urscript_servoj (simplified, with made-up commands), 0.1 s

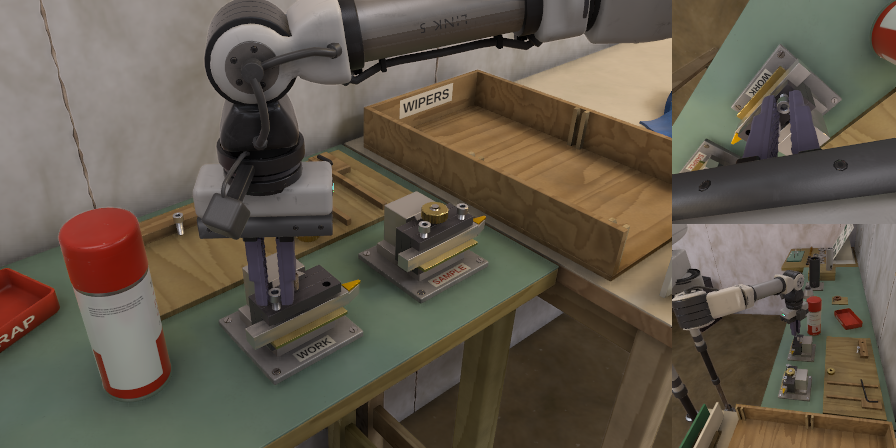R joints 69 109 -89 119 -73 82 96, 655 -58 889, 0 0 -100, 73 68 0, 12. Torso joints 556. Base. Camera 291 246 1267, 57 -61 -55, -74 -67 -2
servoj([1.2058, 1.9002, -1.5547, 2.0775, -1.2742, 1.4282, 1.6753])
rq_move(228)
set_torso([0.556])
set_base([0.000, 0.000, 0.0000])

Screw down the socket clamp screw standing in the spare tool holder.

servoj([1.2108, 1.9106, -1.5603, 2.0827, -1.2735, 1.4115, 2.1704])
rq_move(205)
set_base([0.000, 0.000, -0.0001])
